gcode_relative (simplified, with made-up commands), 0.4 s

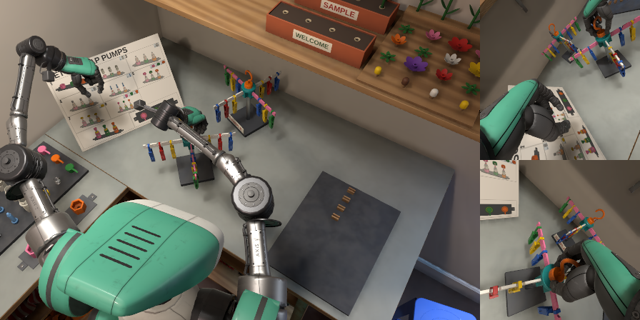R 586 186 208, 0 0 -100, 99 -11 0, 21, tips 15 30 124, 22 66 125, 4 65 126, -13 60 122, -27 61 109. L 576 499 291, 0 0 -100, -71 71 -1, 9, tips 15 -30 124, 15 -65 126, 7 -43 74, -10 -41 66, -22 -39 60. Base. Camera -103 -246 1181, 54 20 -82, 35 -94 0

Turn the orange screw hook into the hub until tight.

T1 G91 G1 X-1.6 Y0.0 Z0.2 A-0.1 B0.0 C16.1 S24.9
T1 M100 (thumb) -3.4 -14.5 3.3
T1 M100 (index) 1.1 10.9 2.0
T1 M100 (middle) -0.6 6.8 2.1
T1 M100 (ring) 0.0 3.2 0.0
T1 M100 (little) -0.1 3.1 0.0
